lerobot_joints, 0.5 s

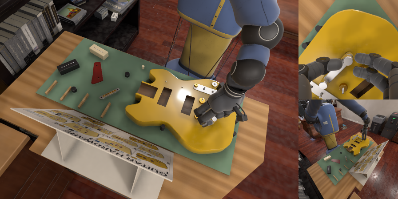R joints 133 -17 -134 85 -33 45 -123, 730 290 79, 0 1 -100, 79 -61 0, 21, tips 0 -23 159, 15 21 160, -15 21 160. Torso joints 549. Base. Camera 1154 244 716, -47 -24 -85, -56 82 8
{"j1.pos": 132.9, "j2.pos": -16.8, "j3.pos": -133.8, "j4.pos": 85.0, "j5.pos": -33.3, "j6.pos": 44.6, "j7.pos": -123.5, "grip.pos": 14, "thumb_x.pos": 0.0, "thumb_y.pos": -22.9, "thumb_z.pos": 158.7, "index_x.pos": 15.2, "index_y.pos": 21.5, "index_z.pos": 160.4, "middle_x.pos": -15.2, "middle_y.pos": 20.6, "middle_z.pos": 159.8, "t1.pos": 548.9, "forward.pos": 0.0, "left.pos": 0.0, "turn_left.pos": 0.0}

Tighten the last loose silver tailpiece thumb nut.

{"j1.pos": 132.6, "j2.pos": -16.6, "j3.pos": -133.6, "j4.pos": 84.8, "j5.pos": -34.1, "j6.pos": 44.4, "j7.pos": -142.8, "grip.pos": 14, "thumb_x.pos": 0.0, "thumb_y.pos": -22.9, "thumb_z.pos": 158.3, "index_x.pos": 15.2, "index_y.pos": 21.5, "index_z.pos": 160.3, "middle_x.pos": -15.2, "middle_y.pos": 20.6, "middle_z.pos": 159.9, "t1.pos": 549.5, "forward.pos": 0.0, "left.pos": 0.0, "turn_left.pos": 0.0}
